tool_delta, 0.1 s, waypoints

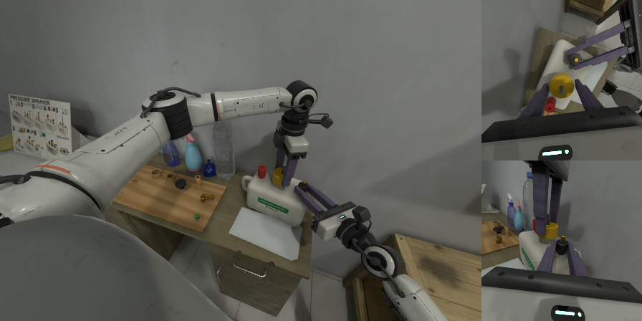R 203 445 385, -36 17 92, 93 0 37, 29. L 138 414 422, -1 100 1, 12 1 -99, 68. Base. Head 36 40. Camera 591, 0 64 77, 100 0 0

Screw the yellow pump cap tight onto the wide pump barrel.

R500500500500500500472 L500500500499501447501 B500500500 E499500
